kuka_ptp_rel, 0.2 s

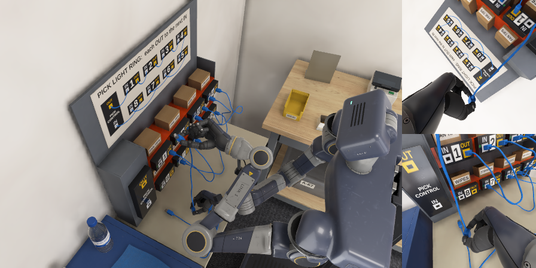R joints -13 21 -51 88 -31 -74 128, 486 112 109, 46 57 -68, 74 -67 -6, 3, tips 15 34 124, 16 61 125, 6 44 74, -10 41 66, -22 39 60. L joints 16 79 -51 121 -3 -101 -44, 511 130 569, 76 64 8, -64 77 0, 4, tips 15 -33 123, 16 -59 124, 7 -46 63, -10 -43 55, -22 -42 51. Torso joints 653. Base. Camera 194 637 1280, 30 -58 -76, -89 -46 1

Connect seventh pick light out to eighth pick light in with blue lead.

R: GRIP(0.0)
R: SET_thumb({thumb_x 3.0, thumb_y 19.6, thumb_z -11.6})
R: SET_index({index_x 4.1, index_y -19.0, index_z -11.8})
R: SET_middle({middle_x 0.0, middle_y 0.0, middle_z -1.0})
R: SET_ring({ring_x 0.0, ring_y 0.0, ring_z -1.0})
R: SET_little({little_x 1.0, little_y 0.0, little_z -1.0})
L: GRIP(0.0)
